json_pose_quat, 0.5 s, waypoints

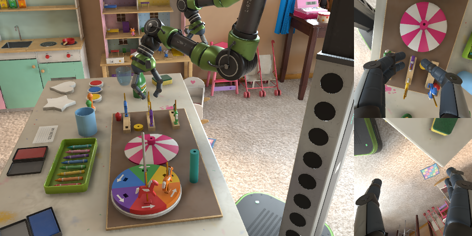R 651 -240 176, 2 0 -100, 100 0 2, 126, tips 0 -75 146, 12 74 147, -12 74 147. L 460 300 179, -31 11 -94, 56 83 -9, 31, tips 0 25 145, 12 -23 146, -12 -23 147. Base. Camera -336 1076 707, 56 -66 -50, -76 -65 0
{"right": {"position": [0.651, -0.240, 0.176], "rotation": [0.007, 0.707, 0.707, 0.006], "gripper": 0.126, "thumb": [0.000, -0.075, 0.146], "index": [0.012, 0.074, 0.147], "middle": [-0.012, 0.074, 0.147]}, "left": {"position": [0.460, 0.300, 0.179], "rotation": [0.166, -0.296, -0.941, -0.006], "gripper": 0.031, "thumb": [0.000, 0.025, 0.145], "index": [0.012, -0.023, 0.146], "middle": [-0.012, -0.023, 0.147]}, "base": [0.000, 0.000, 0.000]}

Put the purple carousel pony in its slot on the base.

{"left": {"position": [0.481, 0.277, 0.092], "rotation": [0.172, -0.351, -0.920, -0.037], "thumb": [0.000, 0.024, 0.146]}}
